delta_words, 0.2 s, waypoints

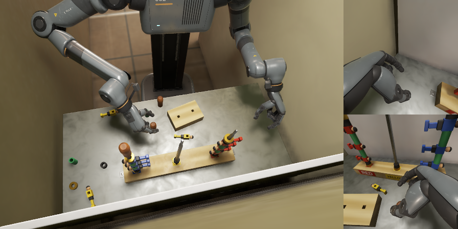R -46 829 330, 60 77 21, 18 13 -97, 35, tips 17 11 124, 27 81 125, 6 44 75, -13 40 67. L 421 798 334, -39 82 -42, -83 -12 54, 32, tips 17 -13 123, 27 -80 125, 6 -44 75, -13 -40 66. Camera 949, 4 91 41, 100 -4 0

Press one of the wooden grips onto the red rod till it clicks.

R left 19 down 24 away 3 ccw 1 close 1t500500500i501500500m500500500r500500499 L right 0 close 1t500500500i500500500m500500500r500500499
